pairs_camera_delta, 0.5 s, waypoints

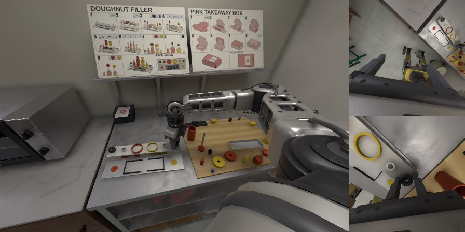R 5 128 545, 0 81 59, 46 -52 72, 34. L -335 1 27, 0 81 59, 79 -36 49, 110. Base. Head -38 36. Camera 485, 0 -81 -59

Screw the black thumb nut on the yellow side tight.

R: position x=+0 y=+0 z=+0 rotation rx=+0.0 ry=-0.1 rz=-0.1 grip=-34 | base forward=+0 left=+0 turn_left=+0.0 | head pan=+0.1 tilt=-0.1
